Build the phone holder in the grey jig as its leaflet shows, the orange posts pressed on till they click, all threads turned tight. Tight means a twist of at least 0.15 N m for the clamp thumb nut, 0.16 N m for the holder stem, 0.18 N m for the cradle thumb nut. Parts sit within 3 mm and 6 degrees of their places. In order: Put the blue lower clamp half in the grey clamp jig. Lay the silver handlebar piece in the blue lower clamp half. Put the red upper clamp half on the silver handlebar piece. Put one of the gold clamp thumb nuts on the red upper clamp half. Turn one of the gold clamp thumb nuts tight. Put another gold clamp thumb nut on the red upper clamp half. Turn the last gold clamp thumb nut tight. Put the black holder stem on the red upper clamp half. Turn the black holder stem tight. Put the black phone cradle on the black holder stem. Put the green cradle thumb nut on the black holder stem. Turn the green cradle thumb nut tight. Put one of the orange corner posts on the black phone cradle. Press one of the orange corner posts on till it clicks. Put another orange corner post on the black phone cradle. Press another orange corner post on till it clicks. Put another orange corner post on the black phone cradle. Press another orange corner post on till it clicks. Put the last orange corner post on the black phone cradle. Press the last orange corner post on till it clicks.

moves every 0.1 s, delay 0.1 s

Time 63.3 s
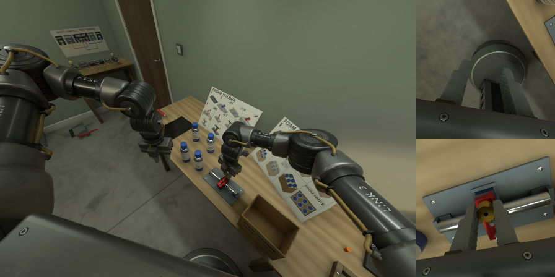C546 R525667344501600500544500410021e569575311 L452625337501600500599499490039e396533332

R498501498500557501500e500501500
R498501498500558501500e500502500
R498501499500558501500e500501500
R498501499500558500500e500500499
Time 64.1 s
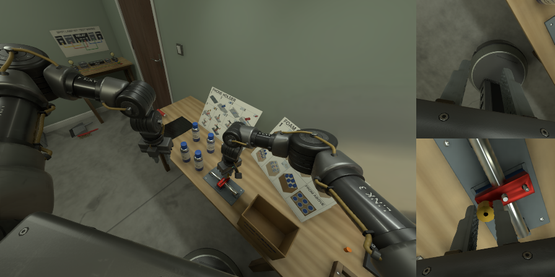C546 R525667344500600500405500470021e570575311 L452625337501600500599499490039e396533332

R499501500500557500500e500511497
R499501500500541500500
R499501500500518500500
hold
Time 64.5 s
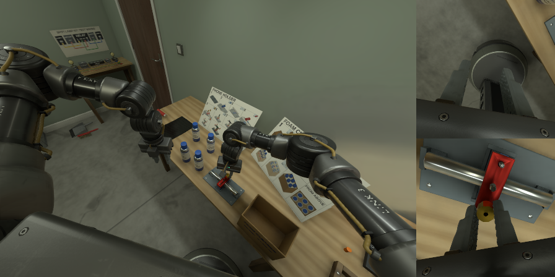C546 R525667344501600500404501528021e569579310 L452625337501600500599499490039e396533332

hold
R500501499500500500510
hold
R500501500500499500500
R500500500
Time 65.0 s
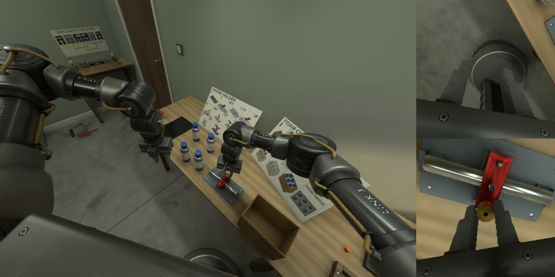C546 R525668343501600500404501528031e570579310 L452625337501600500599499490039e396533332

R500499500500493500500
R500499500500472500500
R500500500500453500500e499487503
R500500500500444500500
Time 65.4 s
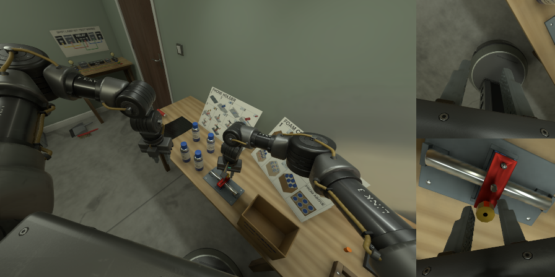C546 R525668344501600500400501501031e569576310 L452625337501600500599499490039e396533332

R500499500500443500500
R500499500500443500500
R501500500500444500500e495483504
R500500500500444500500
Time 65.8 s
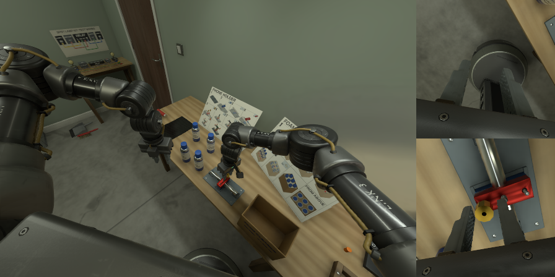C546 R525668344500600500433501425031e568570312 L452625337501600500599499490039e396533332

R500499500500443500500
R500500499499443500500
R501500500500444500500
R500500500500444500500
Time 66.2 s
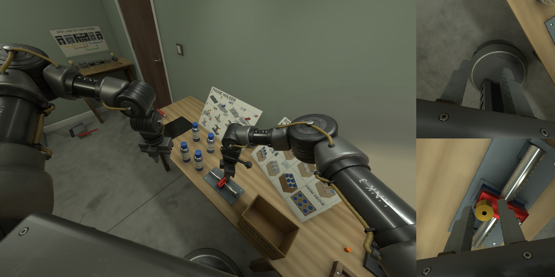C546 R525668343500600500512500401031e566564313 L452625337501600500599499490039e396533332

R500499500500444500500e498494500
R500499500500443500500e501501500
R501500500500444500500e500502501
R500500500500444500500e499499500
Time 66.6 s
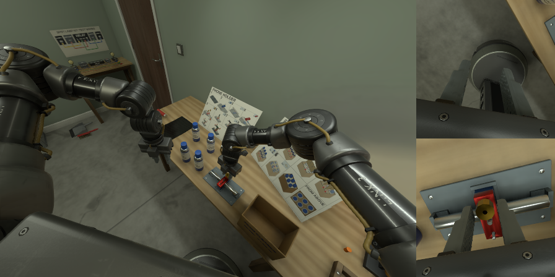C546 R525668344500600500582500443031e565562313 L452625337501600500599499490039e396533332

R500500500500443500500e500500500
R500500500500444500500e501502500
R500500500500444500500e502501499
R500500500500443500500e500501500
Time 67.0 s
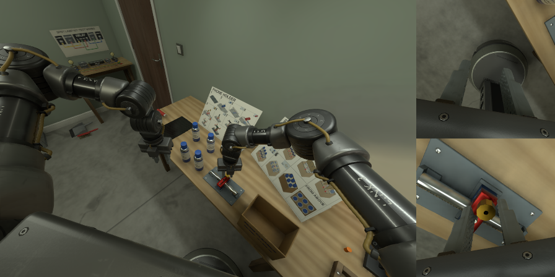C546 R525667344500600500597500524031e565562313 L452625337501600500599499490039e396533332

R500500499500444500500e500499500
R500499500500444500500e500498500
R500500500500443500500e500500500
R500500500500443500500e501502500
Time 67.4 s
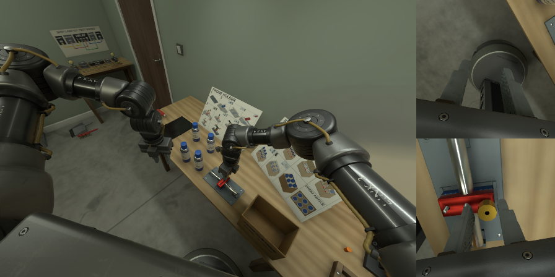C546 R525667344500600500547500588031e565562313 L452625337501600500599499490039e396533332

R500500500500443500500e500500500
R501500500500443500500e500498500
R500499500500452500500
R500499500500472500500
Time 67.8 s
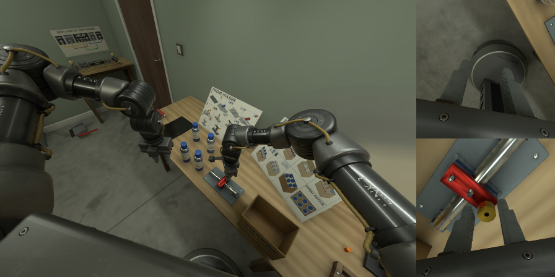C546 R525668344500600500466500594031e564561313 L452625337501600500599499490039e396533332

R500500499500490500500
hold
hold
R501500500500501500469
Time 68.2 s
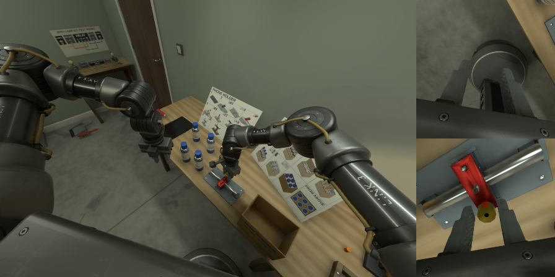C546 R525668343500600500451500587031e564561313 L452625337501600500599499490039e396533332

hold
hold
hold
hold
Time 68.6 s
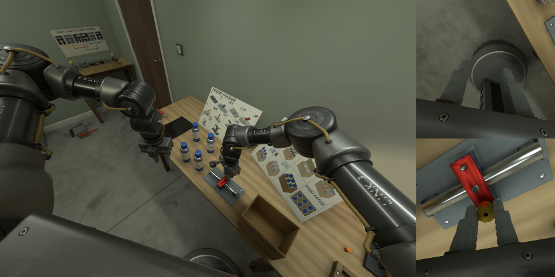C546 R525668344500600500452500588021e564561313 L452625337501600500599499490039e396533332

hold
R500500500500507500500
R500500500500527500500
R500500500500546500500
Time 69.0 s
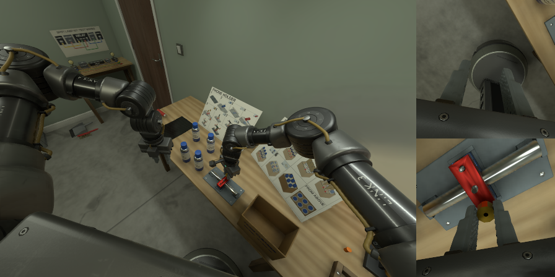C546 R525668344500600500468500595021e565562313 L452625337501600500599499490039e396533332

R500500499500553500500
R500500499500555500500
R500500499500555500500
R500500499500555500500
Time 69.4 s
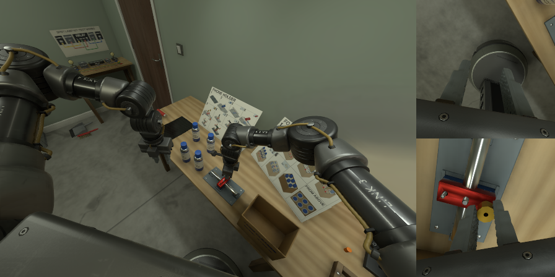C546 R525668344501600500547499588021e567568312 L452625337501600500599499490039e396533332

R500500498500555500500
R500500498500555501500
R499501498500555501500
R499501498500555500500e500509498
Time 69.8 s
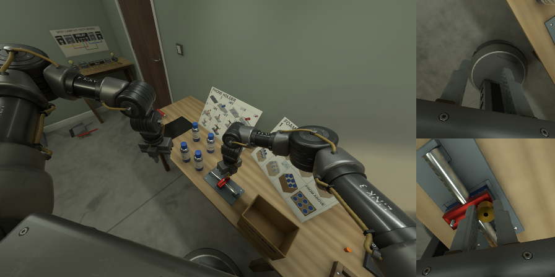C546 R525668344500600501597499525021e570575311 L452625337501600500599499490039e396533332

R499501498500554500500e499505499
R499501498500554500500e498502500
R499501498500556501500e499500501
R498501498500554501500e498501501
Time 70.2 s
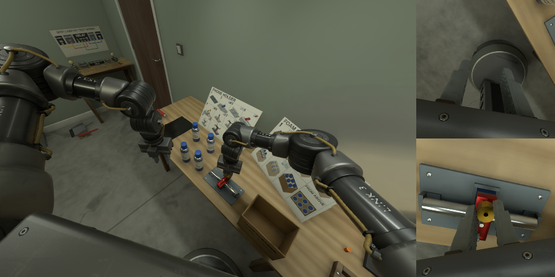C546 R525668344501600501584500446021e570576310 L452625337501600500599499490039e396533332

R498501498500555500500e497502500
R498501498500555500500e498501500
R498501498500555501500e501499500
R498501498500555501500e500501500
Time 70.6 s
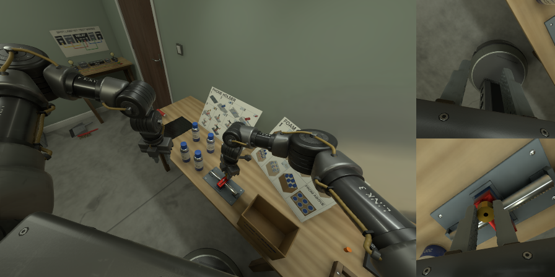C546 R525668344501600500516500401021e570575310 L452625337501600500599499490039e396533332

R498501499500554500500e499500499
R498501499500554500500e499501499
R498500499500555500500e500501499
R498501499501556501500e500500501
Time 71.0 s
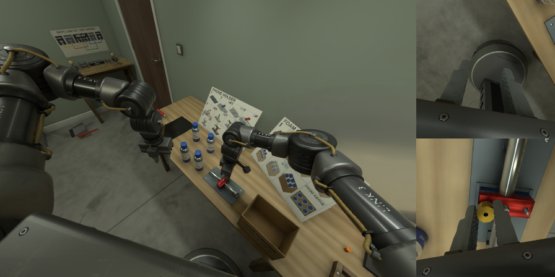C546 R525668344501600500439500421021e569576310 L452625337501600500599499490039e396533332

R498501499501555501500e500499501
R498500499500554500500e500500499
R499501500500555500500
R499501500500548500500e502507497
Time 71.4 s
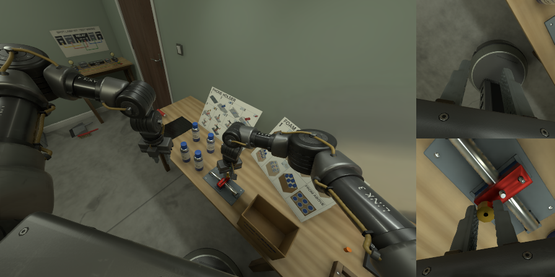C546 R525668344501600500400501491021e569577310 L452625337501600500599499490039e396533332

R499501500501528500500
hold
hold
R500500500500500500510
